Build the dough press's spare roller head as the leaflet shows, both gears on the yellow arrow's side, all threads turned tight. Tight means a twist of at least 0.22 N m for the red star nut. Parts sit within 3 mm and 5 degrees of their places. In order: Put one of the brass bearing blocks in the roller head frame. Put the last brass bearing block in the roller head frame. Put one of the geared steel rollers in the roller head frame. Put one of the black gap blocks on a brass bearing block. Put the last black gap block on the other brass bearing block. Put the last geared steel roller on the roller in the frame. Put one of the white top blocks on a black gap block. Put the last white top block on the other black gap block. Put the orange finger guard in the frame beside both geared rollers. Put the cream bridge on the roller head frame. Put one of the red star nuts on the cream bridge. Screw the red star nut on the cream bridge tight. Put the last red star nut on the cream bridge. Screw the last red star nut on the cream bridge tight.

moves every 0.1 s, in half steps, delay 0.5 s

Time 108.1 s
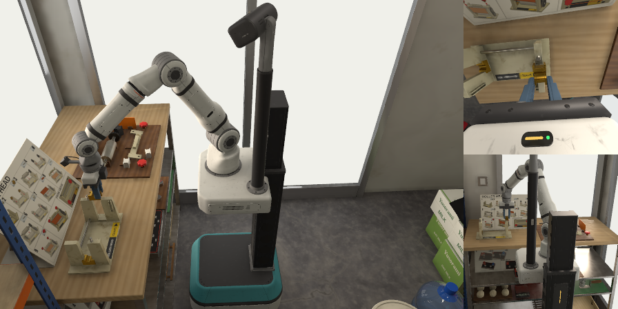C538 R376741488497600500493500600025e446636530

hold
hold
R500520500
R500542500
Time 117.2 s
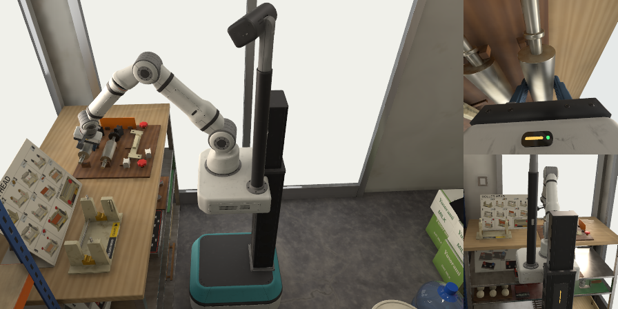C538 R331758583466588534406465497050e423647560

R541446371493492520500
R543450369493492518500
R545456369493494512500
R546460367494494506500
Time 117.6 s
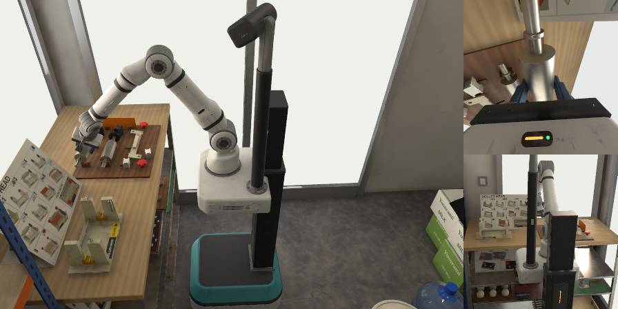C538 R338744559456584532411455497050e437637550

R548466367494494498500
R550470367499496492500
R552476367503500484500
R552482367507502480500
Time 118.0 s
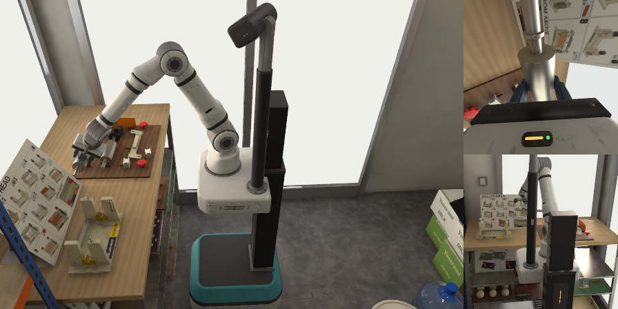C538 R347735532444579525418443496050e449632542

R552490367510502479500
R551494371512502479500
R548502385513504481500
R539510407513504485500
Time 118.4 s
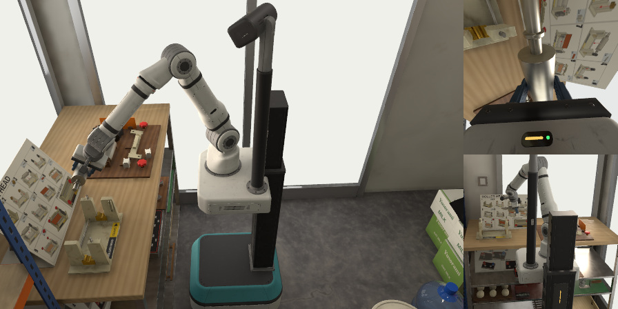C538 R357730505445581521417444495050e454631534

R524526444
R510534479502500498500
R502522500
hold
